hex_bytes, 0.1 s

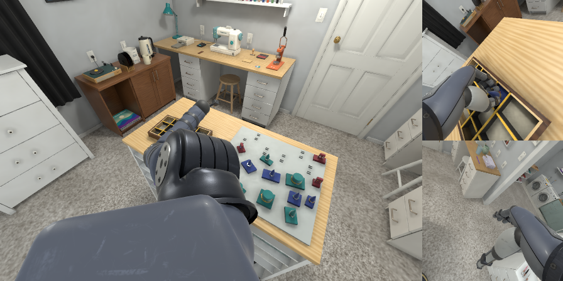R 459 248 -108, 0 100 0, 98 0 19, 96, tips 15 -12 123, 21 106 124, 4 106 125, -13 107 122, -28 104 102. L -100 631 714, -1 100 1, 65 2 -76, 10, tips 15 -35 125, 24 -58 126, 6 -61 126, -10 -43 56, -22 -42 50. Base. Head 79 46. Camera 1541, 0 72 69, 100 0 0

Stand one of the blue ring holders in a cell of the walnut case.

8008008008008008000008008008008008008008008008008008008008008008008017FF7BE800800800D807FF8148028017EB8018007EC7FF800800800800800800800800800800800
